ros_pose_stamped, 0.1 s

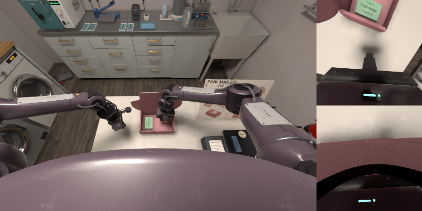R 432 -42 58, 0 0 -100, 3 -100 0, 43. L 364 216 112, 0 -14 -99, -96 -29 4, 0. Base. Head 0 60. Camera 123 2 784, 50 0 -87, 0 -100 0
right_pose: {position: {x: 0.4323, y: -0.0424, z: 0.0583}, orientation: {x: 1.000, y: 0.017, z: 0.001, w: 0.001}}
right_gripper: {position: 0.0431}
left_pose: {position: {x: 0.3639, y: 0.2155, z: 0.1122}, orientation: {x: 0.801, y: -0.595, z: 0.042, w: 0.054}}
left_gripper: {position: 0.0000}
base: {forward: 0.0000, left: 0.0000, turn_left: 0.000}
head: {pan: 0.001, tilt: 1.046}

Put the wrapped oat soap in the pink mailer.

right_pose: {position: {x: 0.4313, y: -0.0475, z: 0.0365}, orientation: {x: 1.000, y: 0.017, z: 0.002, w: 0.000}}
right_gripper: {position: 0.0412}
left_pose: {position: {x: 0.3637, y: 0.2152, z: 0.1123}, orientation: {x: 0.801, y: -0.595, z: 0.042, w: 0.053}}
base: {forward: 0.0000, left: -0.0001, turn_left: 0.000}
